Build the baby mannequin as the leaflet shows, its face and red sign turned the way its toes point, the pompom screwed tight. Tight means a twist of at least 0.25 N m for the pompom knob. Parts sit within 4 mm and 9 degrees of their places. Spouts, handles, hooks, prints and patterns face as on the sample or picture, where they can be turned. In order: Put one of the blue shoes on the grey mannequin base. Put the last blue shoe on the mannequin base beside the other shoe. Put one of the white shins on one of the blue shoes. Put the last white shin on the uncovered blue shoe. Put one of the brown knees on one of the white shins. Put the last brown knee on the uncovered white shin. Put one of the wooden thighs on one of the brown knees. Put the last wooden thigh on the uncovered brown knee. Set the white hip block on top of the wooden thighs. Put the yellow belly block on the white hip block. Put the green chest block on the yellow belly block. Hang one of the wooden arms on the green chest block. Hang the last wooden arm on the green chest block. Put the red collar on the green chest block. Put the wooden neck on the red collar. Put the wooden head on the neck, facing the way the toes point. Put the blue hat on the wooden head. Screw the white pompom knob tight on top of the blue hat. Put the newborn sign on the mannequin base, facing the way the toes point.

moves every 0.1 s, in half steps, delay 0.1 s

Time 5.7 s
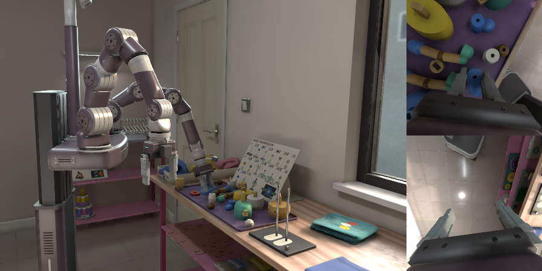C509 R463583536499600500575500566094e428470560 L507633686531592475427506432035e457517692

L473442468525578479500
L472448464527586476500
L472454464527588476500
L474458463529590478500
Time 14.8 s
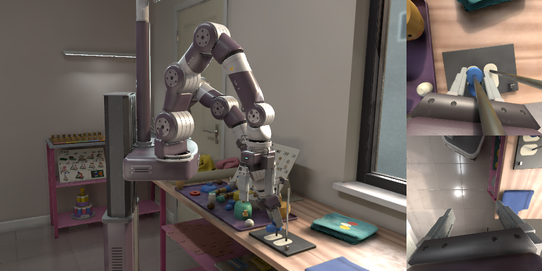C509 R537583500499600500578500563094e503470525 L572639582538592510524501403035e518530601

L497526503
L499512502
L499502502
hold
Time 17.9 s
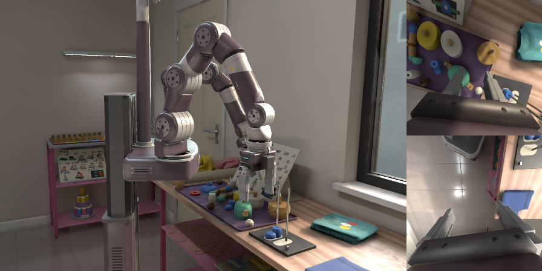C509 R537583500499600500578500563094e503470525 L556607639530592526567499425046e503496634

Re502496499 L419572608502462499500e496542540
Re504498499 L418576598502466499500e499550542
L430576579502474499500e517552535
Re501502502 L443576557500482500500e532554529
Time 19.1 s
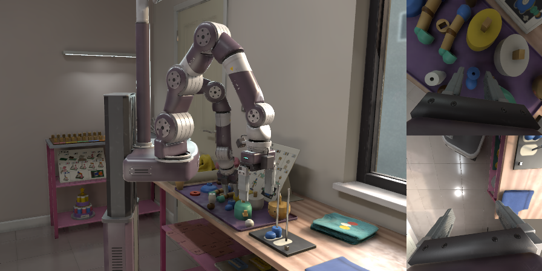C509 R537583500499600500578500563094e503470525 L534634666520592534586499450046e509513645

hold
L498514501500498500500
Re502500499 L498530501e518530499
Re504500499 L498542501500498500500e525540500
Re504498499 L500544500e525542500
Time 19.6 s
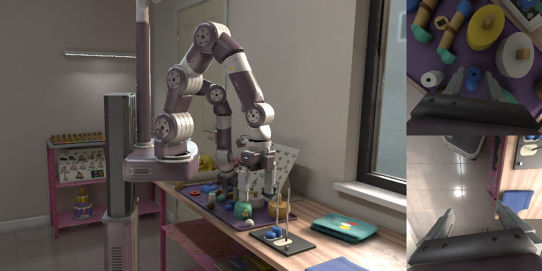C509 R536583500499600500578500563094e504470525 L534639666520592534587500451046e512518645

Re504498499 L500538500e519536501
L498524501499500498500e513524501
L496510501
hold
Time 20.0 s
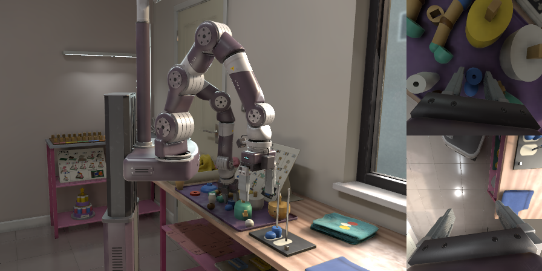C509 R537583500499600500578500563094e504470525 L534646666520592534587499451046e515524645

L498498501
L498500501500500500460
L500500500500500500460
L500498500500500500460
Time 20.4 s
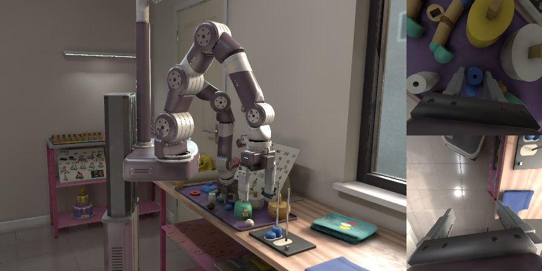C509 R537583500499600500578500563094e504470525 L534646666520592534587499451037e515524645

L498498501500500500490
L498498501500500500490
L498500501500500500490
hold
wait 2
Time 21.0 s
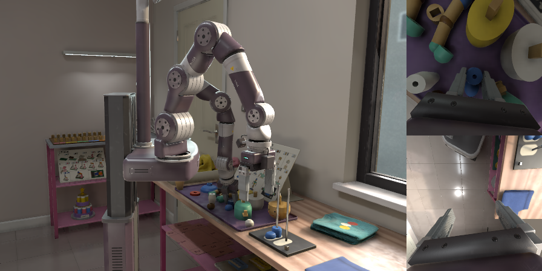C509 R537583500499600500578500563094e504470525 L534646666520592534587499451037e515524645

hold
L499482502
Re498500501 L500458500e506460500
Re496500501 L500424494500502500500e505424495
Re496502501 L499398482500504500500e490400484
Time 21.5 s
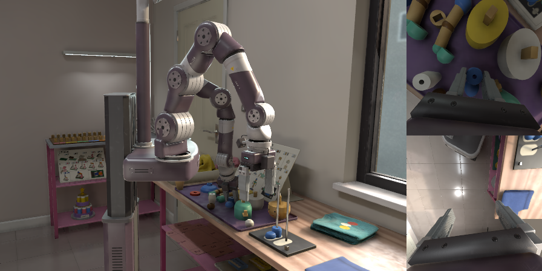C509 R537583500499600500578500563094e504470525 L534638665520592534587499450037e516516645

L501384456500508500500
L504384431500512500500
L512398406501514502500
L521414391501516502500
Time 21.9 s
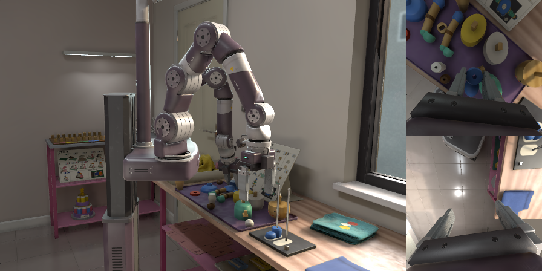C509 R536583500499600500578500563094e503470525 L536614652524592533583499444037e510493635

L529428381501520502500
L534436377498522501500
L540444376498522501500
L545448374498520501500
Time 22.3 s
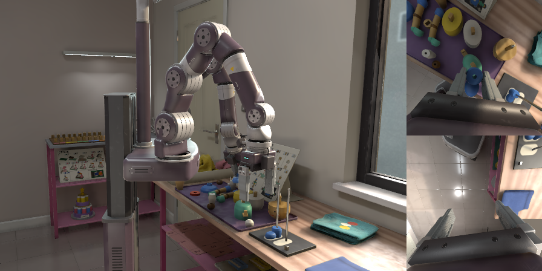C509 R537583500499600500578500563094e503470525 L543600627528592529574499432037e509482620

L552452375498522501500
L558456375498522501500
L566458375498522501500
L572464380498520501500
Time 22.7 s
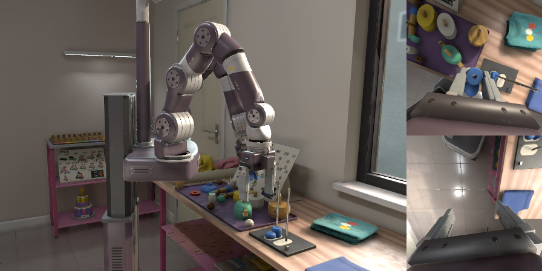C509 R537583500499600500578500563094e503470525 L555591601531592525563500422037e508479609

L579470382498518501500
L580476388498516499500
L577488401498512499500
L566500422499508498500
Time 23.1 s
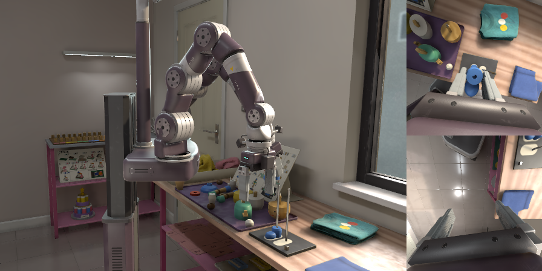C509 R537583500499600500578500563094e503470525 L571586578533592521554500416037e513487601

L547512450
L526516474
L508512492498502499500
hold
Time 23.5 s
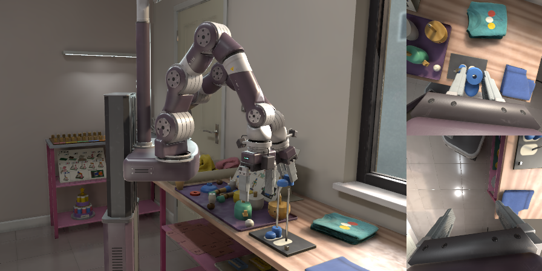C509 R537583500499600500578500563094e503470525 L578589571534592521553500415037e517495597

hold
hold
hold
L498508501500502500500
L498518501
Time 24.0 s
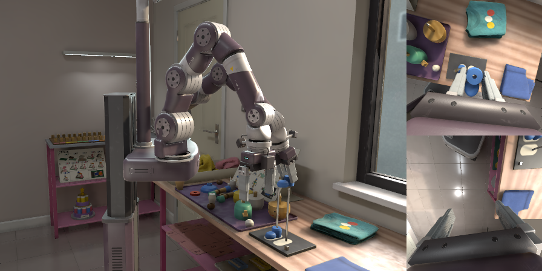C509 R537583500499600500578500563094e503470525 L578589571534592520552499415037e517495597

L498524501
L498530501
L496546501
L497564503
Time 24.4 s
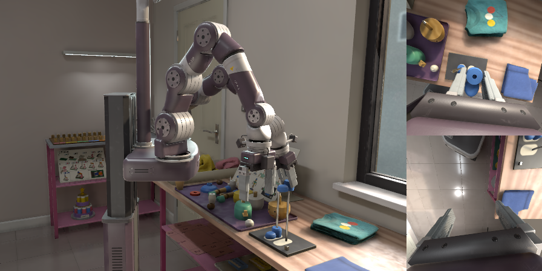C509 R537583500499600500578500563094e503470525 L578595571534592520552500414037e519499595

L499584502
L499598502
L498604501
L496606501
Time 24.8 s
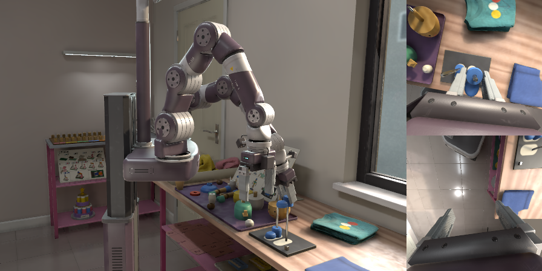C509 R537583500499600500578500563094e503470525 L578614571534592520552500414037e523513591

L496602501
L499598502
L499578502
L499562502
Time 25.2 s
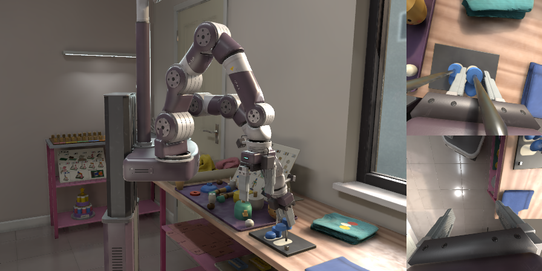C509 R537583500499600500578500563094e503470525 L578635571533592520552500414037e526530589

L498540501
L498524501
L498510501
hold
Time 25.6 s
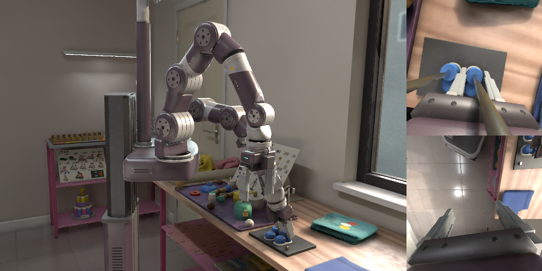C509 R537583500499600500578500563094e503470525 L578643570534592520552499414037e526536588

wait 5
L499498502
hold
hold
L499498502500500500510
L499498502500500500505
hold
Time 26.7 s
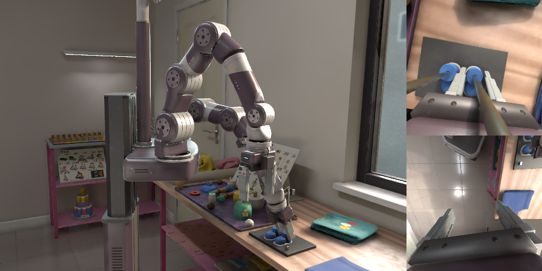C509 R537583500499600500578500563094e503470525 L578643571534592520551500414047e526536588

hold
hold
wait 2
L497480503
L497460503
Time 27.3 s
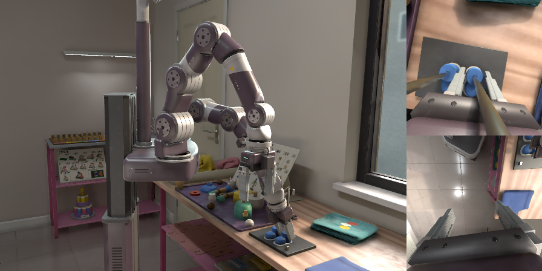C509 R537583500499600500578500563094e503470525 L578643571534592520551500414042e526535588

L498426501
L498396501
L499372502
L499364502
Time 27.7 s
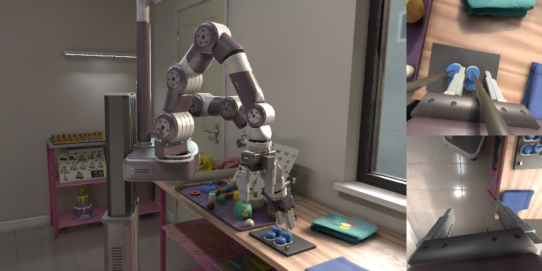C509 R537583500499600500578500563094e503470525 L578627571534592519551499414042e524518590

L499362502
L497372503501500502500
L498394507
L496418516
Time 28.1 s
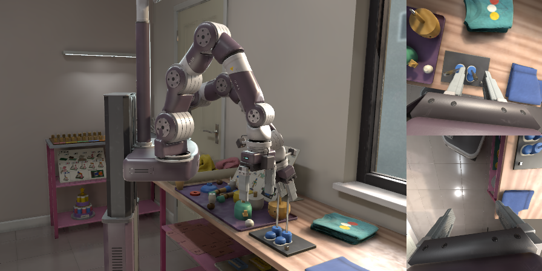C509 R537583500499600500578500563094e503470525 L578600571534592519551499414042e519499595

L488448549501496502500
L479468586500492500500
L473488619500488500500
L469502634502484499503
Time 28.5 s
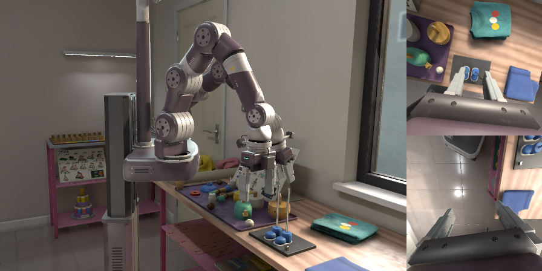C509 R537583500499600501578500563094e503470525 L575590583533592520554499416042e516488604

L467512641502480499500
Re500500500 L466518639502476499500e510474555
L466524639502474499500
L465528642502474499500
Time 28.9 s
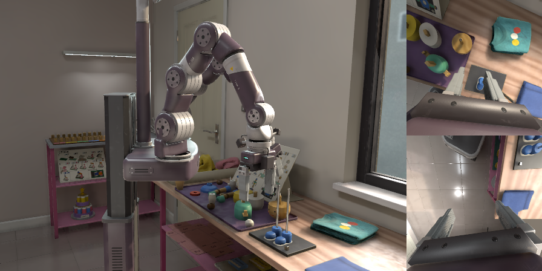C509 R536583500499600500578500563094e503470525 L569593611531592525565499424045e518482616

L465530642502472499500
L464530640502470499500
L464532638502470499500
L464534640502470499500
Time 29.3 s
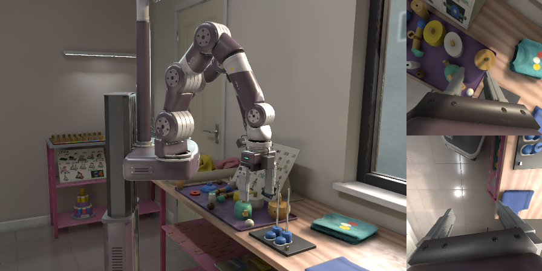C509 R537583500499600500578500563094e503470525 L563600639525592531579499438045e521484630

L466534637502470499500
L466534637502468499500
L467534635502470499500
Re498500501 L466534637502470499500e511532588
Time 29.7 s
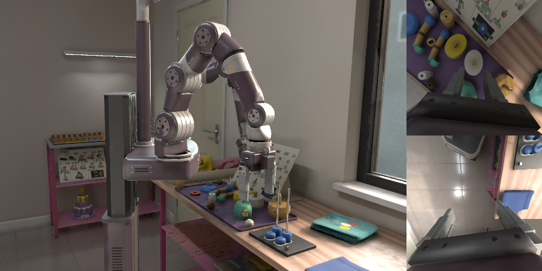C509 R537583500499600500578500563094e503470525 L556607667518592535590499457045e522489647

L466536637502472499500
L467536635502474499500
L466536637504474499500
L465534635504476499500
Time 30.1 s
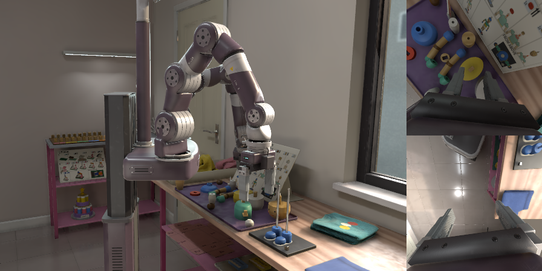C509 R537583500499600500578500563094e503470525 L549614695511592538597499475045e523497667

L467534635502478499500
L469534632502482499500
L472534615502486499500
L478534597502490499500
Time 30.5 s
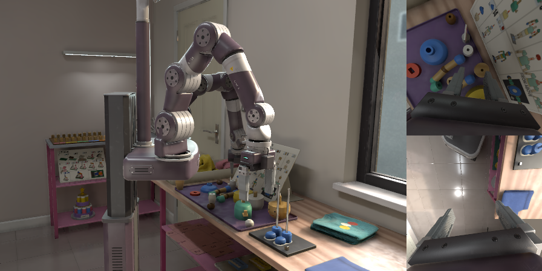C509 R537583500499600500578500563094e503470525 L542622722505592540599499489045e520506685

L486528564
L491522536
L495510514
L499502504
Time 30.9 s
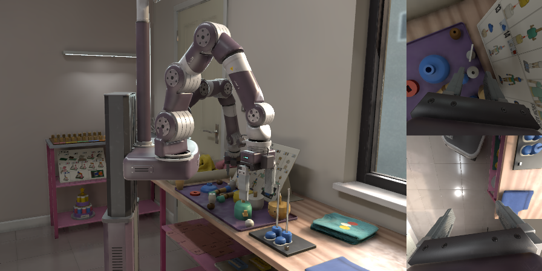C509 R537583500499600500578500563094e503470525 L540628734504591540600500492045e518511691

L500498500
hold
hold
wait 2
L499498496
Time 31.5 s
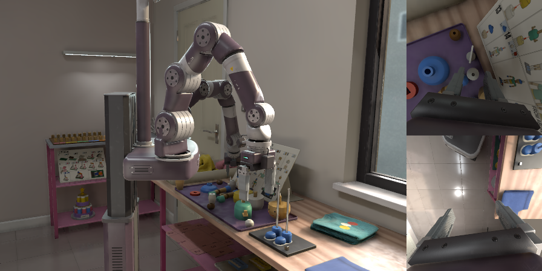C509 R537583500499600500578500563094e503470525 L540628734504591541600499492045e518512691

hold
hold
hold
L498518499
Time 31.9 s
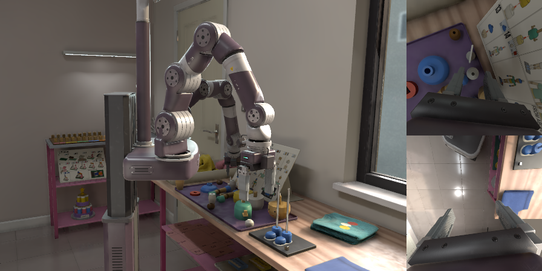C509 R537583500499600500578500563094e503470525 L540628734504591541600499492045e518511691

L498538499
L498554499
L500556500
L499546498
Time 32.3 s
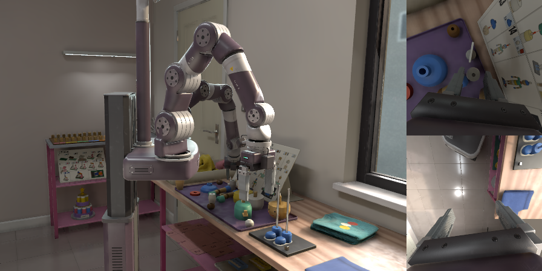C509 R537583500499600500578500563094e503470525 L540636734504591541600500492045e520521692

L498530499
L498512499
hold
hold
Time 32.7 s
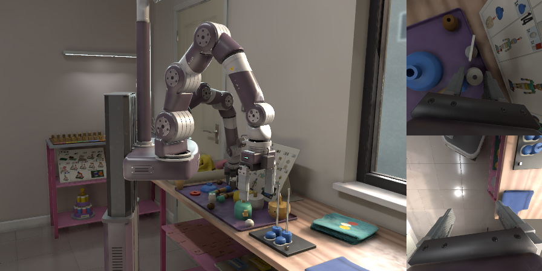C509 R537583500499600500578500563094e503470525 L540642734504591541600500492045e520525692

L500498500500498500460
L500498500500498500460
L498498499500500500464
hold
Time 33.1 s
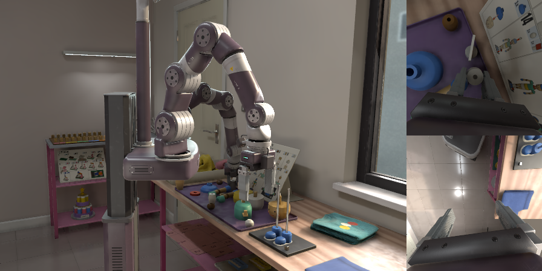C509 R537583500499600500578500563094e503470525 L540642734503591541600500493035e520525692

hold
hold
L498482501
L499462498
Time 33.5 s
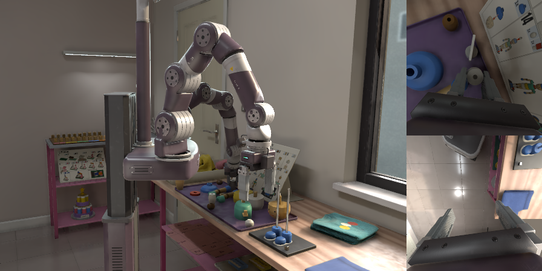C509 R537583500499600500578500563094e503470525 L540642733503591541600500492035e520524692

L501428489500502500500
L504400474500504500500
L509390448500508500500
L516394419500512500500
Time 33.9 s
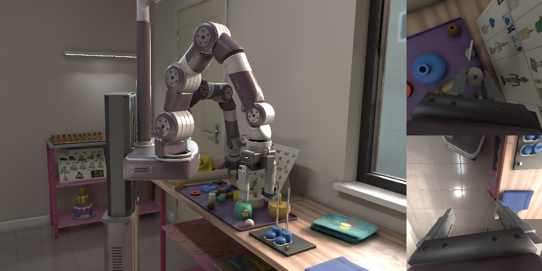C509 R537583500499600500578500563094e503470525 L541626730505591541600499490035e518507686

L522412395500516500500
L525426382498518501500
L527440375499522502500
L526448373499524502500
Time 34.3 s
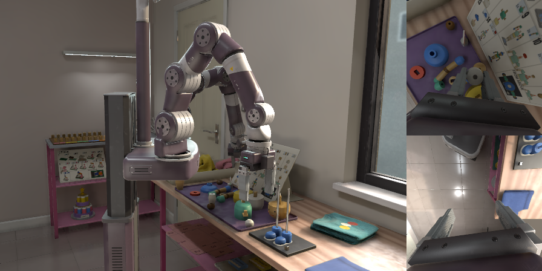C509 R537583500499600500578500563094e503470525 L546609709510591541598499479035e518491669

L527454369498524501500
L528458364498526499500
L529462366498526501500
L530464364498528501500
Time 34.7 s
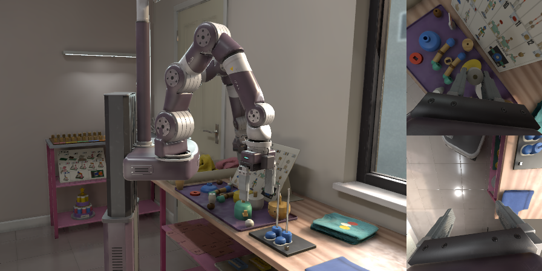C509 R537583500499600500578500563094e503470525 L552599681517591539592499462035e517482651

L531468366498528501500
L532468363498530501500
L530470364498528501500
L530472362496528501500
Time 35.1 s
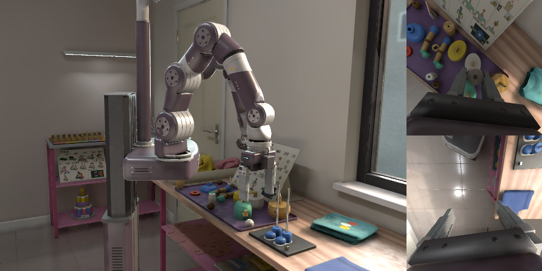C509 R537583500499600500578500563094e503470525 L559592654523591535583500444035e515477635

L530474362496528501500
L530476362498528499500
L532476361498526499500
L532478361498526501500
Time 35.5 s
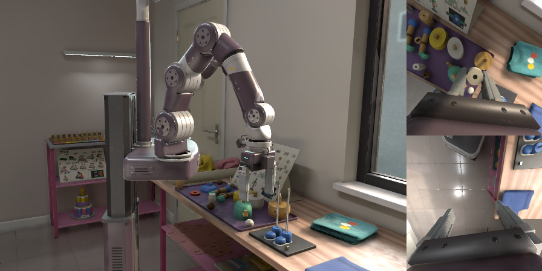C509 R537583500499600500578500563094e503470525 L566587625530591530571500430035e513477621

L531480359498524501500
L528484362498522499500
L529486360498520499500
L528492362498518501500
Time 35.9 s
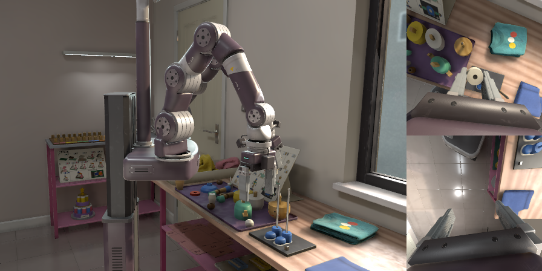C509 R537583500499600500578500563094e503470525 L572584597534591524559500419035e514482608

L526500377498514501500
L521508399498510499500
L514514434
L505514464
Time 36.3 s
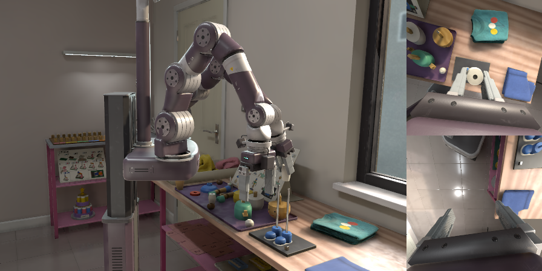C509 R537583500499600500578500563094e503470525 L578584573535591521552500415035e516491598

L500510485
hold
hold
hold
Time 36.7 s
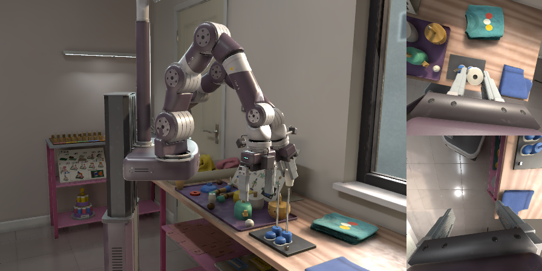C509 R537583500499600500578500563094e503470525 L578586570536591521552499415035e516493597

hold
hold
hold
L497498505
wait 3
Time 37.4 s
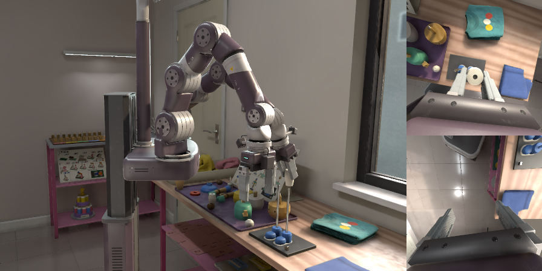C509 R537583500499600500578500563094e503470525 L578586571536591521552499415035e516493597

L497506503
L495518503501500502500
L495526503
L497532503500500500500
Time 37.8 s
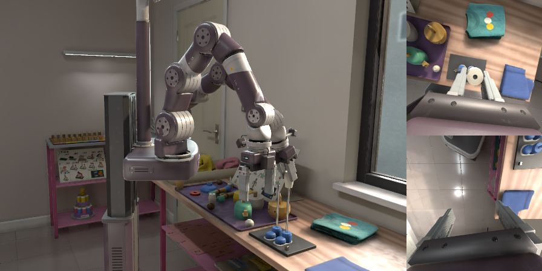C509 R537583500499600500578500563094e503470525 L578589571535591521552500415035e517495596

L499550502
L499572502
L499592502
L497602503
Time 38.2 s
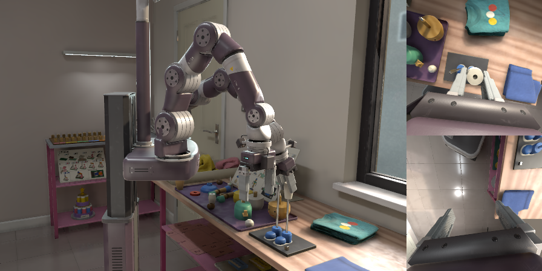C509 R537583500499600500578500563094e503470525 L578604571535591521552500415035e521504593

L497604503
L499602502
L499586502
L497566503
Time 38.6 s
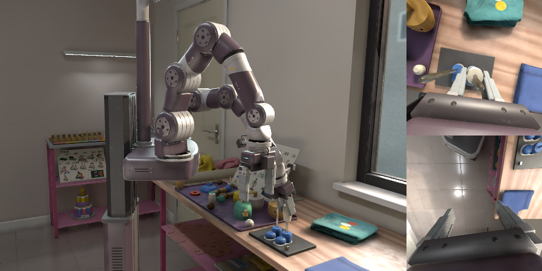C509 R537583500499600500578500563094e503470525 L578624571535591521552500415035e524519589

L497544503
L499530502
L499514502
hold
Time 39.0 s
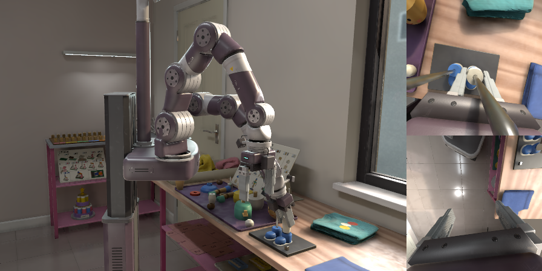C509 R537583500499600500578500563094e503470525 L578632571535591521552500415035e525525589

hold
L497498503500500500512
hold
hold
hold
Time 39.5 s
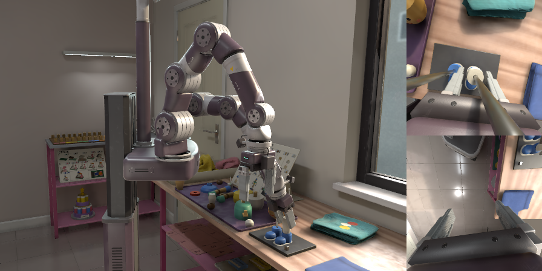C509 R537583500499600500578500563094e503470525 L578632571535591521552500415047e525525589

hold
hold
L499482502
L499460502
L498424501
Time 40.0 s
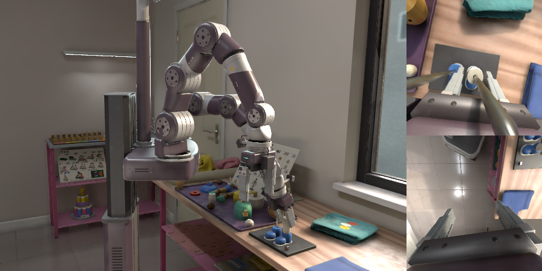C509 R537583500499600500578500563094e503470525 L578628571535591521552500414047e525522589

L499396502
L499374502
L497372503
L497386503
